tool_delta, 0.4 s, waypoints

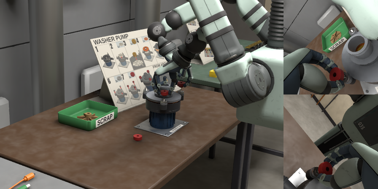R 158 489 1620, 1 100 1, 88 -1 -48, 22, tips 13 22 104, 20 56 105, 6 57 105, -8 36 47. L 92 489 1514, 1 100 -1, 98 -1 -21, 22, tips 12 -20 105, 19 -56 106, 6 -55 106, -9 -37 47. Base. Camera 643, 1 32 95, 100 -3 0

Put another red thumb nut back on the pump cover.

R500500502500500500485t501514496i499493498m500493497r500500500 L501500503500500500485t502489497i499506499m500505498r500500500 B500500500
